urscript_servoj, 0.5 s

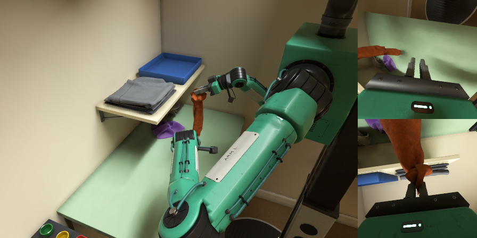R joints 12 20 -39 135 -7 -76 32, 516 -78 425, 85 24 -48, -28 96 -1, 9. L joints 29 67 -65 129 65 -51 66, 372 201 269, 8 -49 -87, -15 85 -50, 13. Torso joints 919. Base. Camera 63 836 953, 43 -71 -56, -85 -53 2
servoj([0.2042, 0.3541, -0.6763, 2.3622, -0.1151, -1.3343, 0.5523]) # right
rq_move(235) # right
servoj([0.5139, 1.1664, -1.1403, 2.2565, 1.1305, -0.8941, 1.1467]) # left
rq_move(224) # left
set_torso([0.919])
set_base([0.000, 0.000, 0.0000])

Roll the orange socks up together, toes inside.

servoj([0.2445, 0.2102, -0.7649, 2.3998, -0.3818, -1.4005, 0.5800]) # right
rq_move(240) # right
servoj([0.5141, 1.1657, -1.1402, 2.2565, 1.1296, -0.8948, 1.1475]) # left
set_base([0.000, 0.000, 0.0005])
